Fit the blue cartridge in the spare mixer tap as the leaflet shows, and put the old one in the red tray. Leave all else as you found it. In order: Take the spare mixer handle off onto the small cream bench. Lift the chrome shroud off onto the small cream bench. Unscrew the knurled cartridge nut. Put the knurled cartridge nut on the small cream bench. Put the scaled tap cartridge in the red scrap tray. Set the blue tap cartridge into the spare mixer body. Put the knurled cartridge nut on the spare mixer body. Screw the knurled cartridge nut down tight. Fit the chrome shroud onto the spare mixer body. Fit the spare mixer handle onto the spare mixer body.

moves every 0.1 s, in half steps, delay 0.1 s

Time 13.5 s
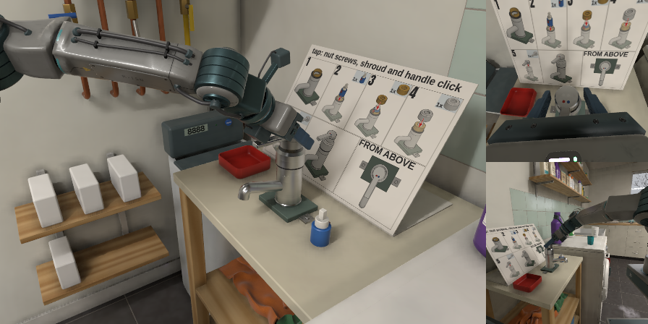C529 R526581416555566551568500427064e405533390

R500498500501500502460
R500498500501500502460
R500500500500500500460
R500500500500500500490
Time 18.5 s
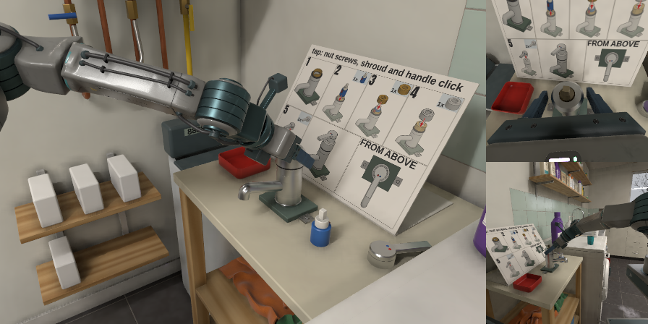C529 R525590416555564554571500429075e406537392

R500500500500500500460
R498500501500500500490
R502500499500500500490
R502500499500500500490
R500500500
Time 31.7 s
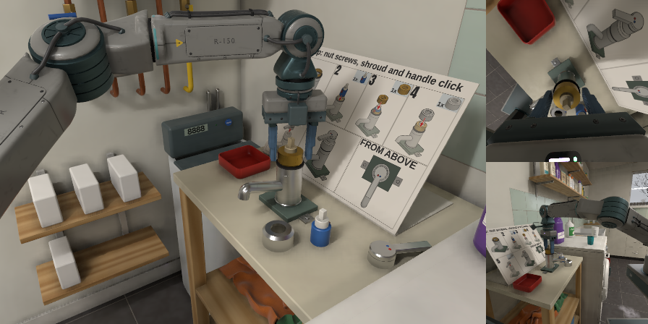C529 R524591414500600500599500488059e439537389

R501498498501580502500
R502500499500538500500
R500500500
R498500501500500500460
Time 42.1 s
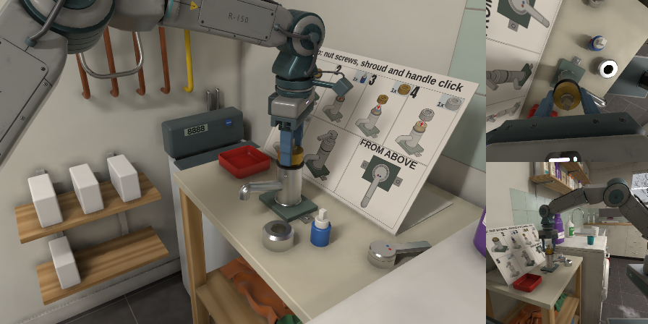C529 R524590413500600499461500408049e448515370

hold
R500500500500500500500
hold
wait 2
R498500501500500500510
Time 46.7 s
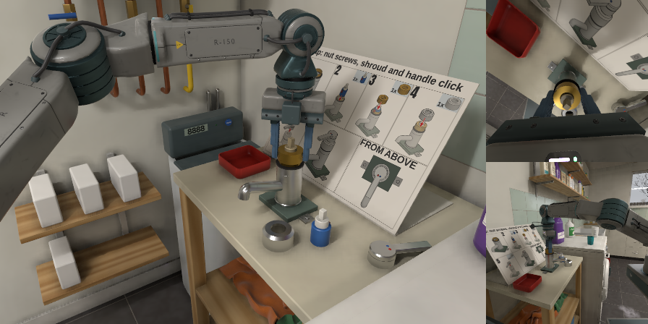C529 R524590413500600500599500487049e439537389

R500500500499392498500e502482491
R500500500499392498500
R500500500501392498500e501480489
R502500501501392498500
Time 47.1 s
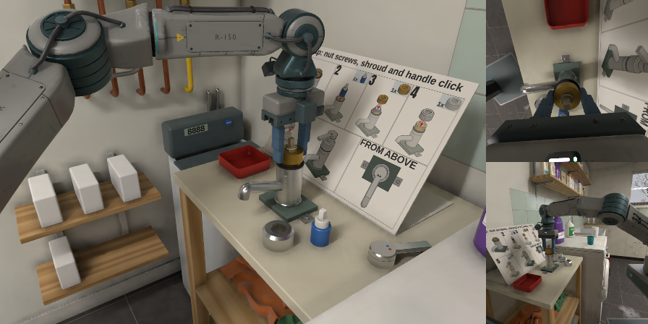C529 R524590413499600500578501563049e440533387

R502500501501392498500e503482489
R502500501501392498500
R502500501502394499500
R501500502502394499500e504480486
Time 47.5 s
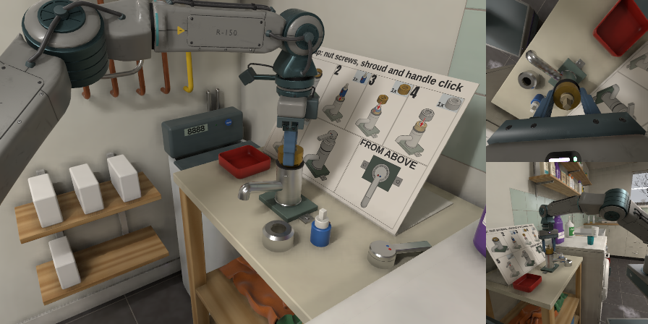C529 R523590413499600499509501600049e441529384

R501500504502392499500
R501500504502392499500
R501500504502392499500e506480484
R501500504502392499500
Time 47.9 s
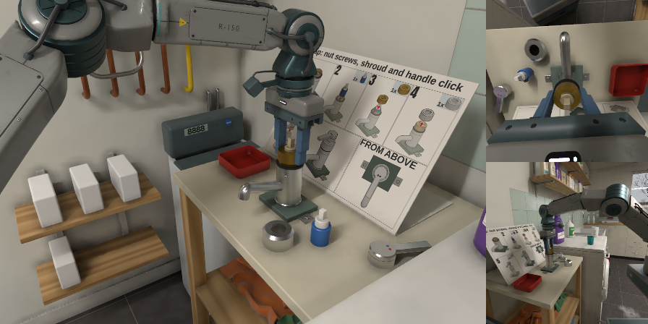C529 R524590413500600498428501569049e442524380

R501500504502392499500
R501500504502392499500e507482483
R501500504502392499500
R499498504502392499500
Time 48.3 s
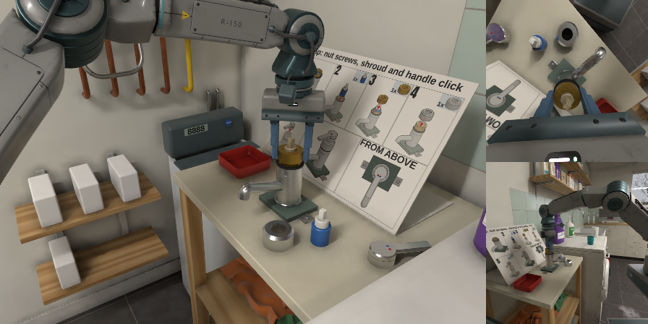C529 R524590413500600499400500496049e444520376

R499498504502392499500e511482480
R499496504502392499500
R499496504502392499500
R497494505502394499500e511484482
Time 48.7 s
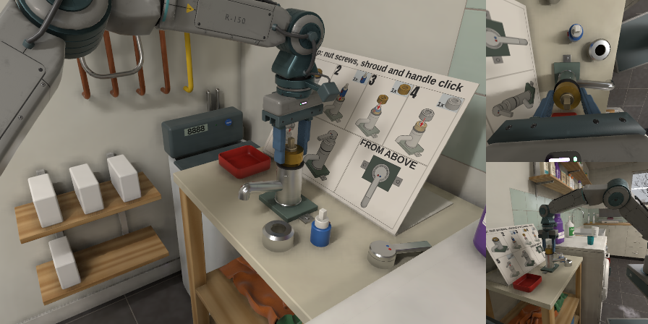C529 R524590413501600499433500425049e447516371

R497494503502424499500
hold
R499500502501494502500
hold
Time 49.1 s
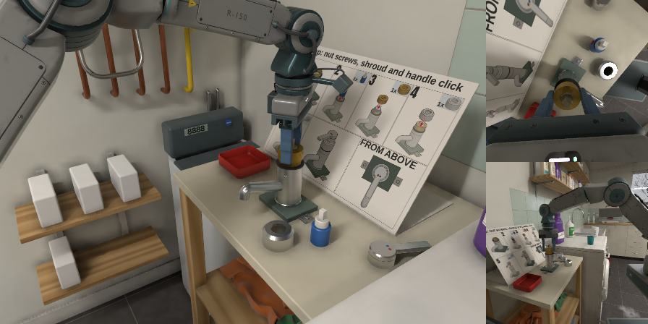C529 R524589413501600500462500407049e448515370

hold
R497484503502500499500
R497464503502502499500
R498440501500512500500
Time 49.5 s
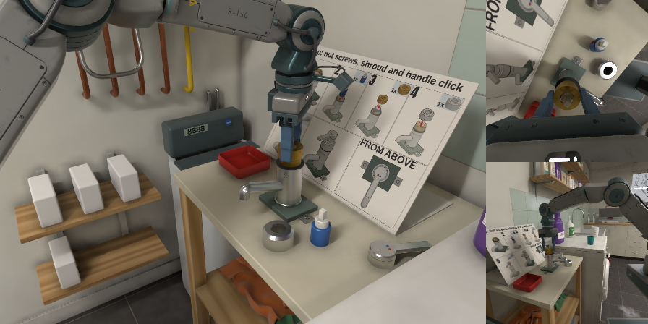C529 R524586414501600500462500407049e448513369

R500428500501522502500
R490438501501538502500
R474458504500552500500e472490504
R459484510498564501500
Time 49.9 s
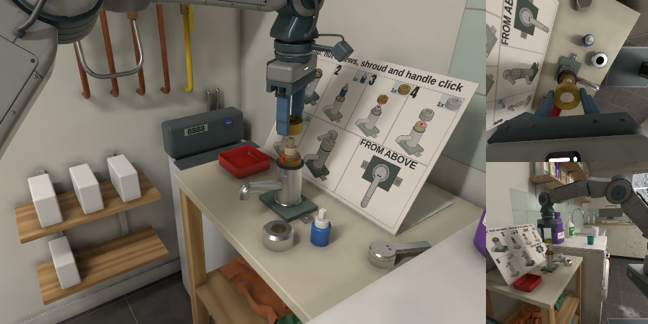C529 R522574414500600500444500417049e447512367

R452504512498574501500
R451518510501578502500
R451526510501578502500e451500517
R455532509498578501500e452506523
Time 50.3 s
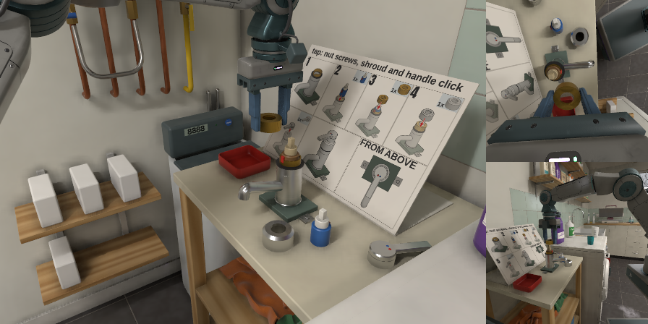C529 R511576416500600500406500466049e435510371

R456536513498578501500e454510522
R459538510500580500500e458512521
R465542508500580500500e461516522
R467544508501578502500e464520525
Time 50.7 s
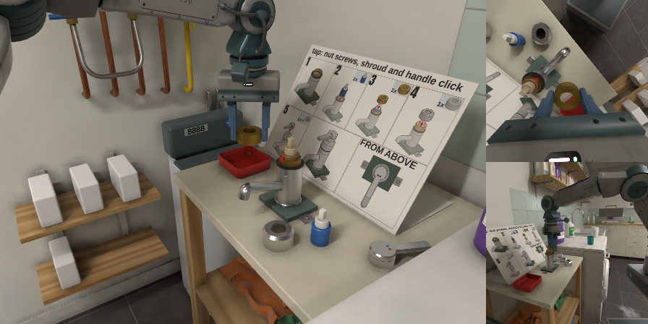C529 R503584418501600500401501517049e428512374

R471546507501578502500
R472548504500580500500
R476550505498580501500
R480552504498578501500e473536529
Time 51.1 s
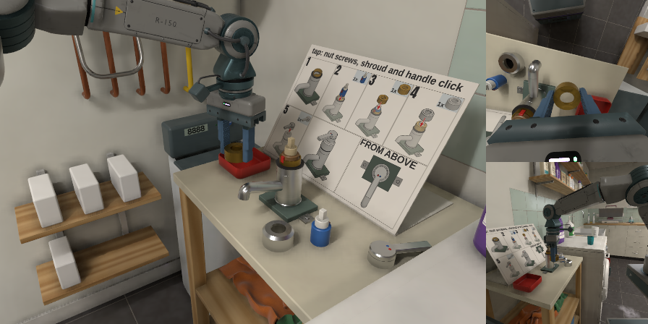C529 R497594420500600500428500569049e420516379

R483554505501578502500e476540530
R484562503502574499500e478542530
R490568501500566500500
R494560502500544500500
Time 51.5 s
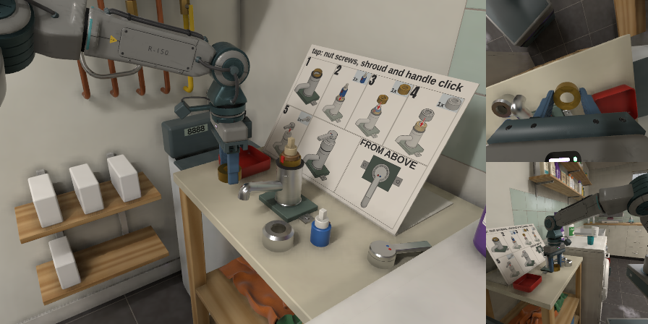C529 R493609421500600500481500598049e414527387

R498548501500520500500
R498534501500506500500
R500524500500502500500
R500512500
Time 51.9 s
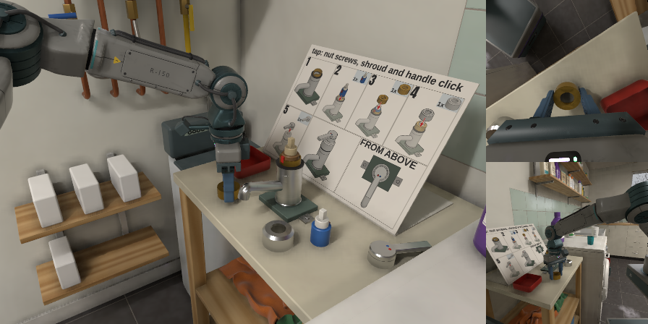C529 R493617421500600499491500600049e415531389

hold
hold
R500500500500500500519
hold
hold
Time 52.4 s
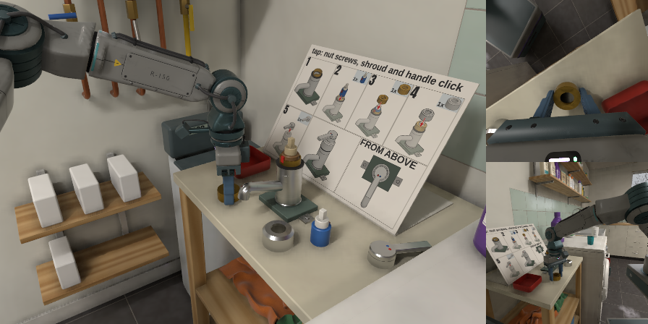C529 R493618421500600500491500600050e415531389

hold
R500496500
R500478500500504500500
R502458499502514499500e489488493
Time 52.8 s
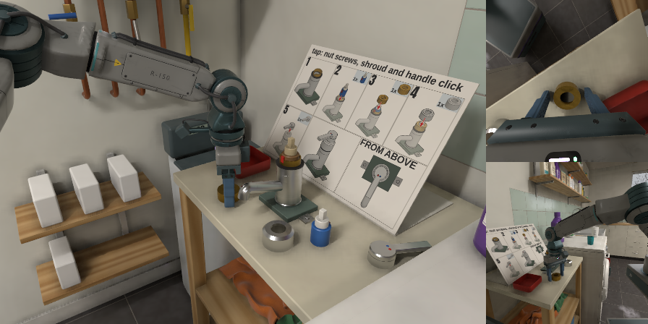C529 R493616421500600500492500600068e415530389

R506446498507538494500e479486492
R512444498511562488500e471486492
R518446497516574485500e464488492
R522454496521578485496e461496495
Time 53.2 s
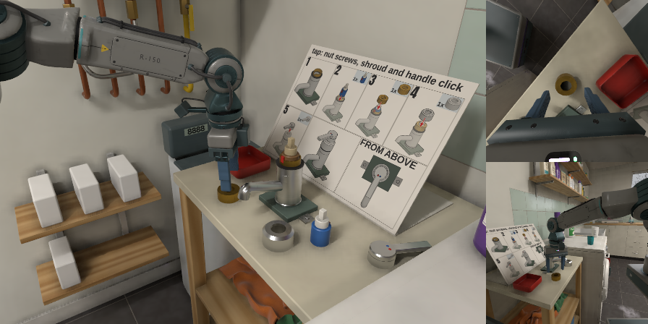C529 R494605421507600505524494597068e411528387

R524458495525580486500e461500497
R526460496528578488491e463502496
R528460496532576488500e465502496
R527460494534576490491e468504497
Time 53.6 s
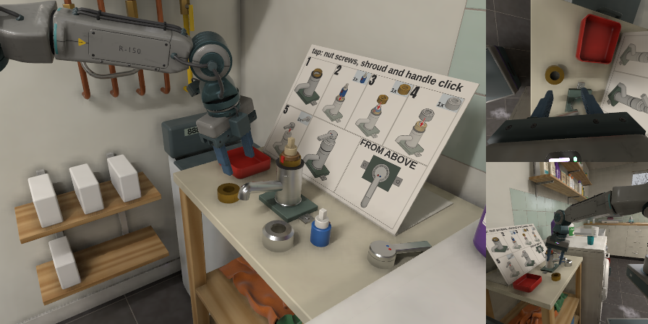C529 R500596420523596515571473564055e403527386

R529460493539574492500e472504498
R531462493542572494492e477506499
R533462492545570497500e479504498
R533462492548568498496
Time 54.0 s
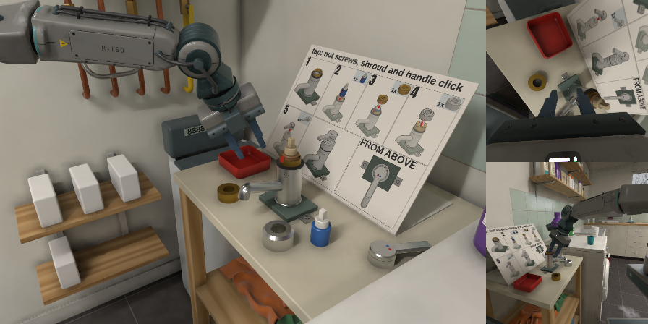C529 R507587419541587528590457500038e396528386

R535464492550566500500
R535466492553564503500
R535466492557562504500e494502500
R539466492559558503500e498502501
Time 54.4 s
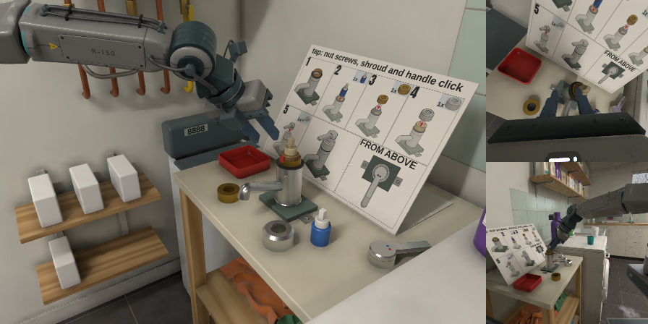C529 R514579417555575537577471443034e394528385

R545472491556552504500e510496499
R551480489548542507500e523494501
R544502493532526503500
R529522500515512500500
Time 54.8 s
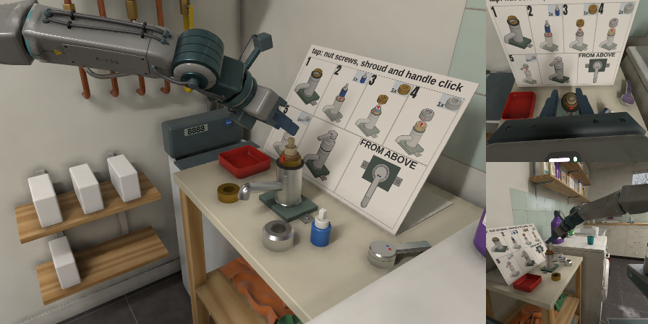C529 R524575415565563542555498417034e398527386

R513534502504504501500
R504530501
R500520500
R500506500499498498466
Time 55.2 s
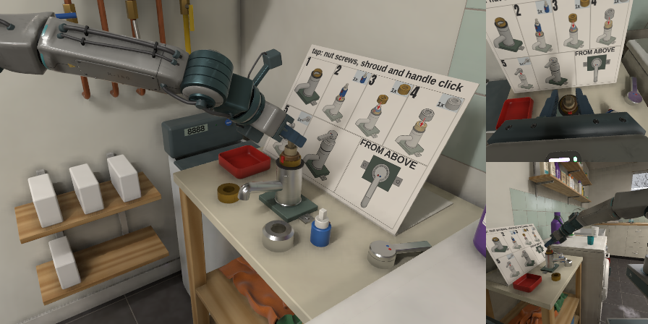C529 R526581416566562542554500416034e400530387

hold
R499500498500500500500
hold
hold
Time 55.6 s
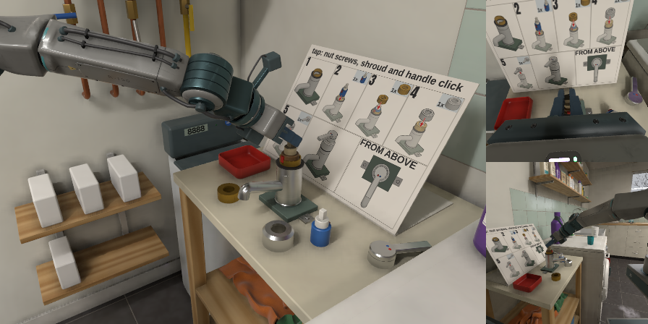C529 R526581415566562542554500416009e400530388

hold
R500482500e499494496
R500462500e497486490
R499446502e496476487
R496444507e495476485
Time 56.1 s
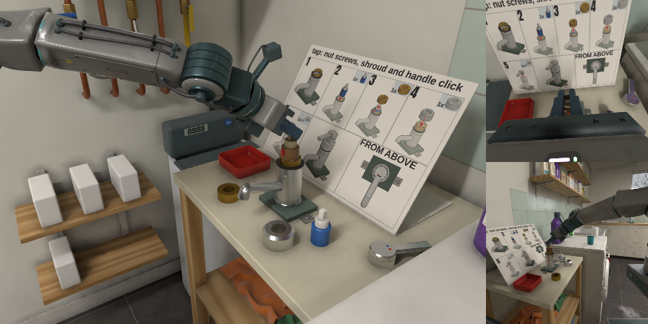C529 R526576415566562542554500416009e400529387

R487458525500498500500e488486489
R476478545500496500500e480502497
R464502569502494499500e475516506
R454520585502490499500e474526510
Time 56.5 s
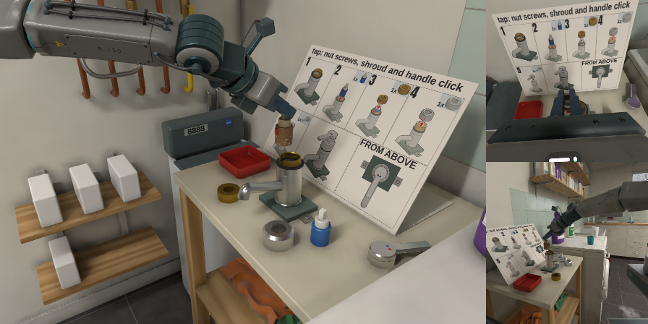C529 R521570425565562544556500417009e396527385

R452532592500488500500e474532512
R452540590500488500500e479534513
R453546587500488500500e481536514
R454550585500490500500e484538515
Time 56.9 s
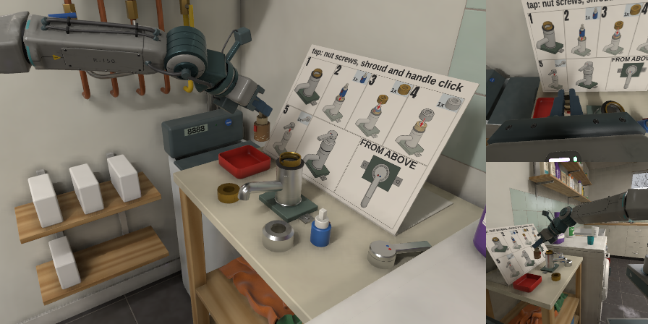C529 R512577442561562549562500422009e392532387

R459552573500492500500e488538514
R467550558502494499500e491536513
R481542535e495528510
R492532515e498518507
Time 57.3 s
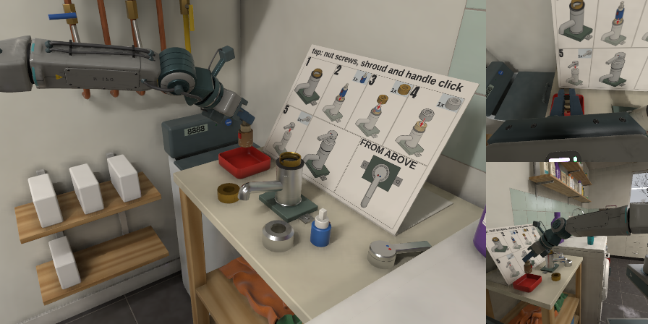C529 R504588456559562552566500425009e389541390

R499518502e499510504
hold
hold
hold
R500500500
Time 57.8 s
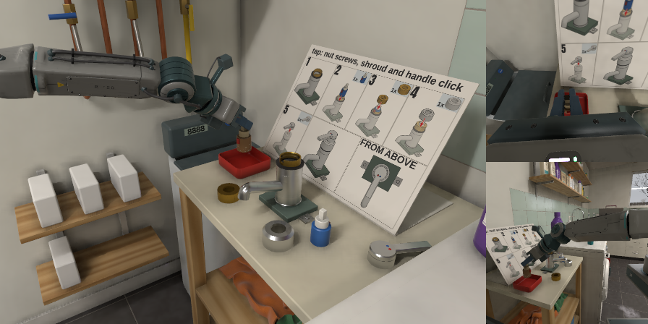C529 R503591457559562552566500425009e388543391

R500502500
R500516500
R499532498
R500538500
R500534500
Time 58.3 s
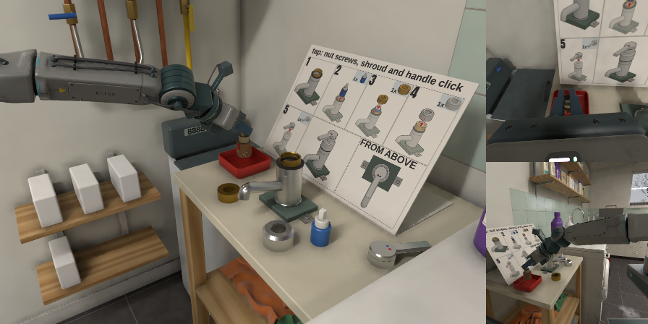C529 R503596457559562552567500425009e388545392

R501528498e500522506
R499524498
R500512500
R500502500
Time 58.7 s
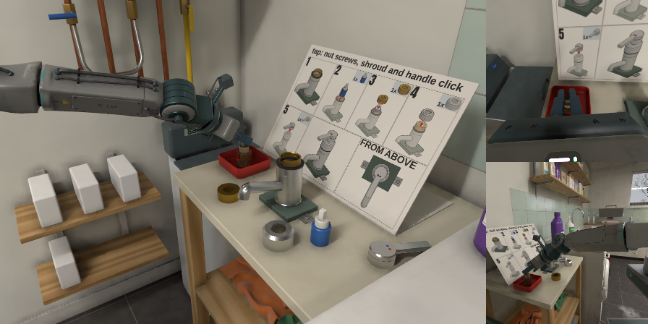C529 R503602457559562552567500425009e388549393

hold
hold
R500500500498500501525
hold
R500500500500500500500
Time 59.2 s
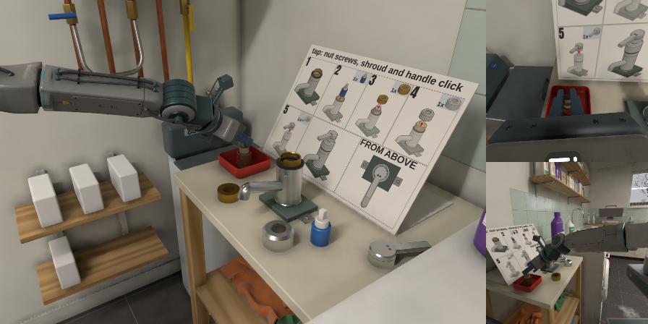C529 R503602457559562552567500425027e388549393

hold
R500490500
R500474500
R502462491498498501500
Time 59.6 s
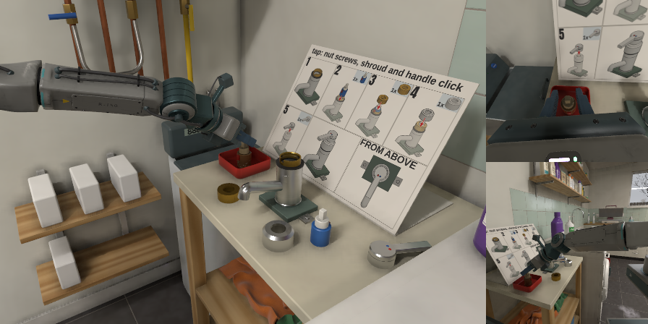C529 R503599457559562552566500425034e388547392

R505458475494496500500e500474492
R515460452483488499500e510468491
R525464430468476499500e526458490
R537468414456466499500e548454492
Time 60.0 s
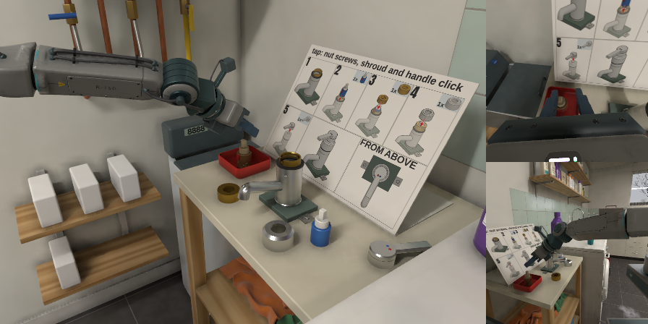C529 R506591448554568549573490433034e391540390

R540476409448456499500e563456494
R542482408444450502506e575458492
R543484406445446506500e583462492
R543486406450442507505e589468490
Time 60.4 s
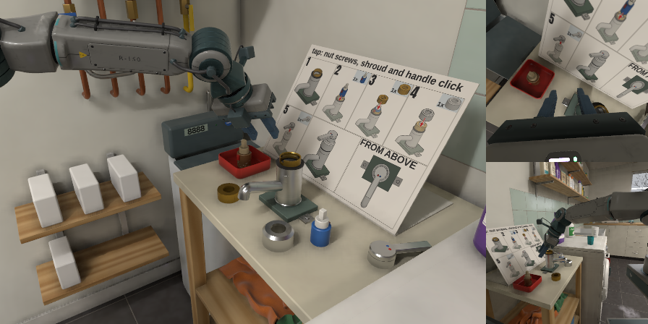C529 R515586428538586535591471471040e406531389

R543490406453440510500e592472487
R545496405456438513500e597478483
R545498405459436516500e599486481
R545502405463436517500e598494479
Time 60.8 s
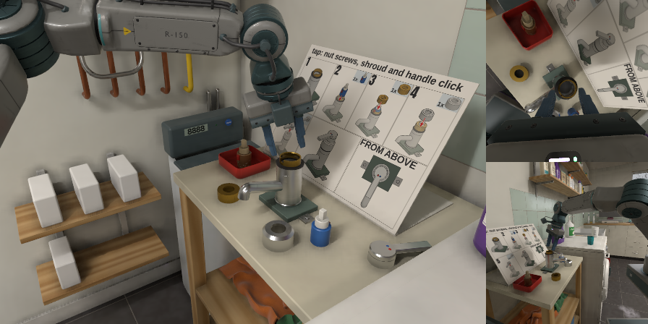C529 R523585410520596519596476517045e421526387

R545506407468438520500e598500477
R543518412474448518500e588508480
R540534423483464513500e568514484
R528538448492480507500e546516493
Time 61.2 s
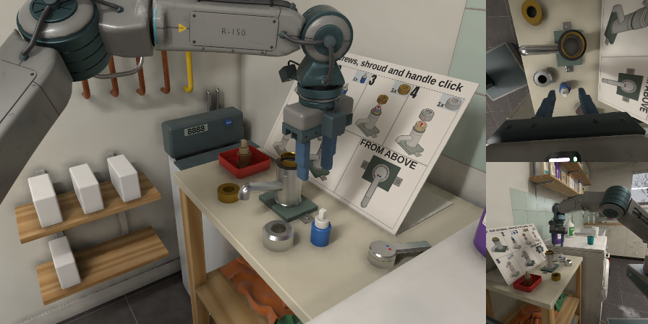C529 R534589388501600501580498560045e444527381

R515536473497490503500
R503528491
hold
hold
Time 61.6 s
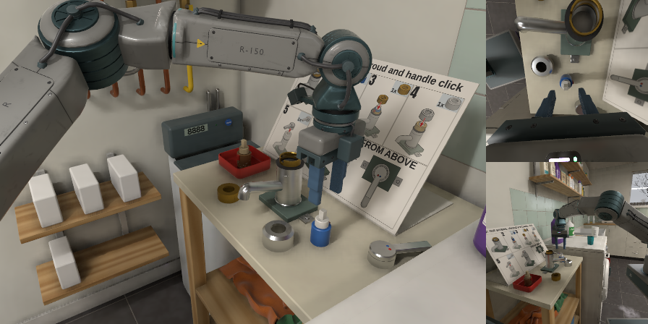C529 R536595384500600500577500564045e447529381

hold
hold
hold
R499514498500502500495
R499530498500502500489
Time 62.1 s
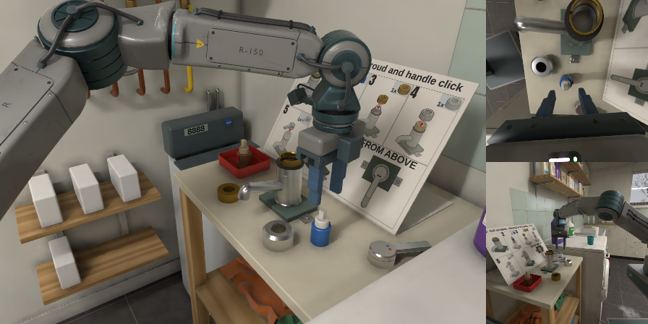C529 R535595384500600500578500563040e447529382

R499538498500502500500
R499536496500502500500
R497532497
R500526500
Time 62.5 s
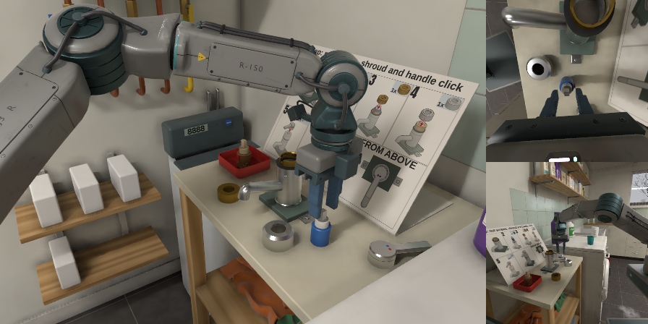C529 R535603384500600500578500562034e448532383

R500514500
hold
R500500500
R500500500500500500466
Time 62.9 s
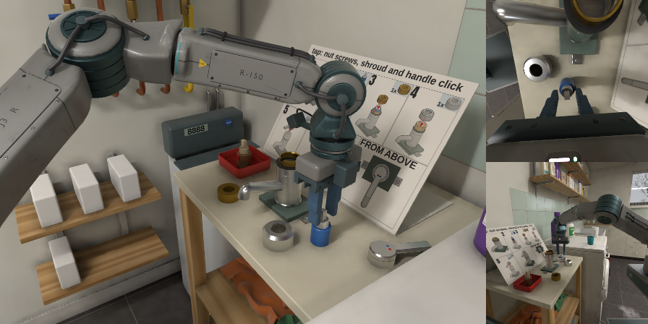C529 R535605384500600500578500562034e448533383

hold
hold
hold
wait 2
R500480500500494500500e496496499
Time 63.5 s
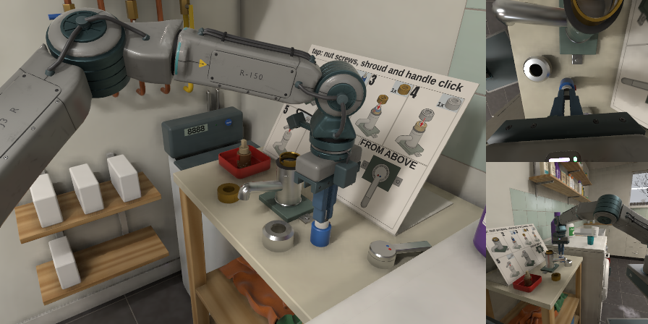C529 R535605384500600500578500562009e448533383

R499458502500484500500e496486493
R498448507500460500500e494472485
R497448509500436500500e494466481
R494454514500422500500e496466480
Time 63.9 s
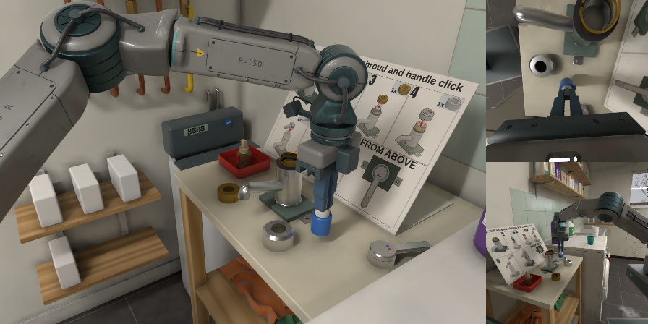C529 R535598385500600500568500573009e447530382

R492460515500420500500e496468480
R493466519500418500500e496470480
R493466519500418500500e496472480
R492468521500418500500e498474480
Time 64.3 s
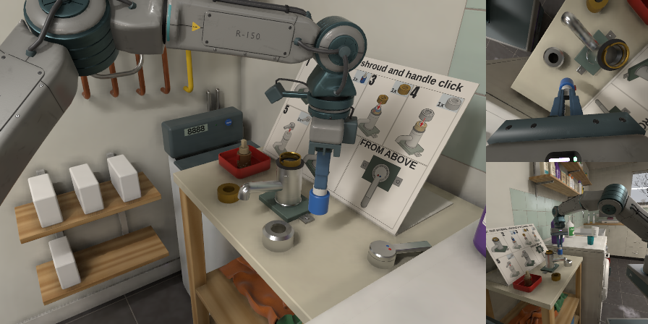C529 R533588388500600500508500600009e446521376

R490470524500418500500e497478482
R490470524499416498500e497478484
R491470526499416498500e497480484
R489472526502418499500e499482484
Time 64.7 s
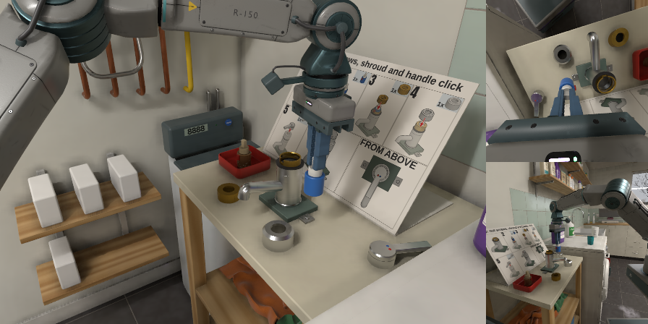C529 R532583393500600499455500589009e446517374

R490474528502418499500
R489474526500418500500
R490474528500418500500
R488478531500418500500e502492491
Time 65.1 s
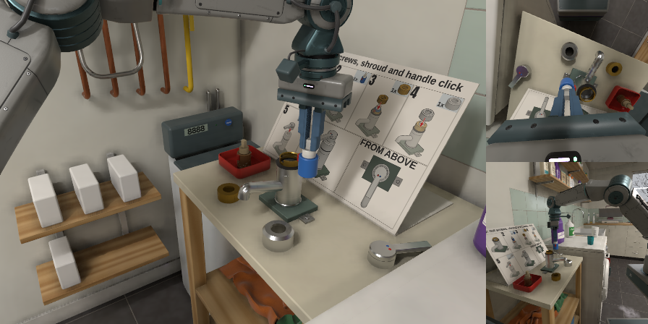C529 R530577399500600500412500547009e446514370

R486478531499416498500e500494494
R485480534499416498500e502494493
R487482533500420500500e507496494
R486492538500432500500e506502500
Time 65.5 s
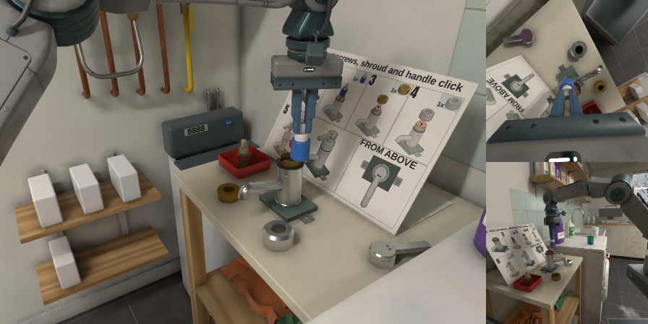C529 R527572405500600499401500486009e446512368

R485502540502446499500e504506505
R488514529502466499500
R494524514500486500500
R497518505500496500500
